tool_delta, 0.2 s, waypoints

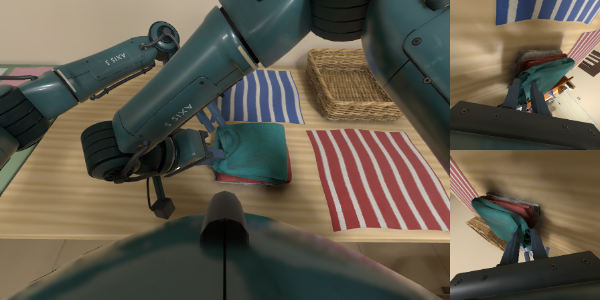R -25 356 260, 57 69 46, -78 62 3, 22. L -23 358 357, 53 70 -48, 79 -61 -2, 22. Base. Head 0 52. Camera 428, 0 79 62, 100 0 0

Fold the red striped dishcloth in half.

R497508494497500501500 L497492495502500499500 B500500500 E501500
